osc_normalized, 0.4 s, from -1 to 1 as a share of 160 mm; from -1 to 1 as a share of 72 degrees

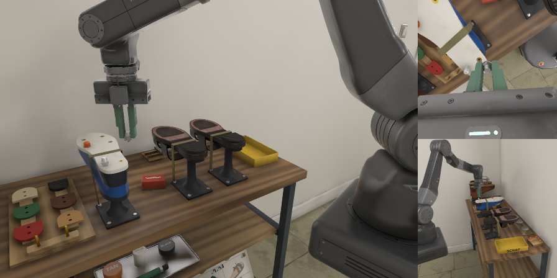R 560 280 223, 0 0 -100, -70 -71 0, 14. Base. Camera 7 589 452, 64 -67 -37, -72 -69 1

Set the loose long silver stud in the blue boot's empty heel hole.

[-0.036, 0.148, -0.028, -0.001, 0.000, 0.093, 0.84, 0.000, 0.000, 0.000]
